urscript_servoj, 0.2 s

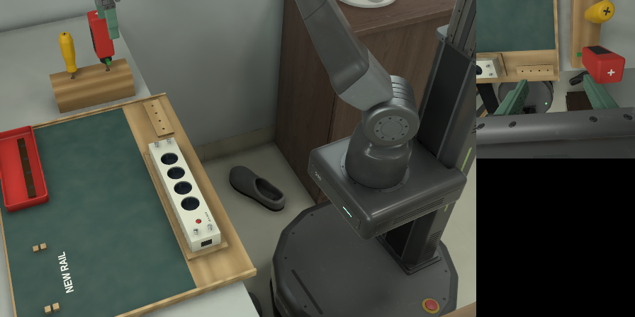R joints 32 43 35 0 102 -30, 555 -382 248, 0 1 -100, -3 -100 -1, 80. Torso joints 302. Camera 789 701 910, -32 -63 -71, -89 45 0
servoj([0.5539, 0.7583, 0.6072, 0.0044, 1.7817, -0.5186])
rq_move(69)
set_torso([0.302])

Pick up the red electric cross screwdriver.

servoj([0.6227, 0.8921, 0.3599, 0.0008, 1.8931, -0.5878])
